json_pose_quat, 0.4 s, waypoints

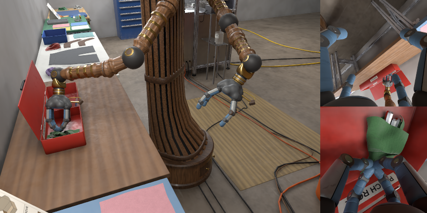R -308 -872 889, 22 -49 -85, -7 -87 48, 5, tips 0 -15 174, 10 0 172, 0 10 172, -7 -2 170. L 407 -547 990, -44 -39 -81, 70 -72 -2, 160, tips 0 89 179, 90 0 179, 0 -90 179, -90 0 179. Base. Camera 643 -1505 1599, -41 76 -51, 89 46 -3
{"right": {"position": [-0.308, -0.872, 0.889], "rotation": [0.252, 0.961, -0.006, 0.117], "gripper": 0.005, "thumb": [0.000, -0.015, 0.174], "index": [0.010, 0.000, 0.172], "middle": [0.000, 0.010, 0.172], "ring": [-0.007, -0.002, 0.170]}, "left": {"position": [0.407, -0.547, 0.990], "rotation": [0.105, 0.880, 0.360, -0.291], "gripper": 0.160, "thumb": [0.000, 0.089, 0.179], "index": [0.090, 0.000, 0.179], "middle": [0.000, -0.090, 0.179], "ring": [-0.090, 0.000, 0.179]}, "base": [0.000, 0.000, 0.000]}

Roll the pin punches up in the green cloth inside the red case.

{"right": {"position": [-0.307, -0.871, 0.889], "gripper": 0.000, "thumb": [0.000, -0.001, 0.166], "index": [-0.008, 0.000, 0.160], "middle": [0.000, -0.007, 0.161], "ring": [0.007, 0.000, 0.161]}, "left": {"position": [0.406, -0.547, 0.990], "gripper": 0.159, "thumb": [0.000, 0.090, 0.179], "index": [0.090, 0.000, 0.178], "middle": [0.000, -0.089, 0.178], "ring": [-0.090, 0.000, 0.178]}}
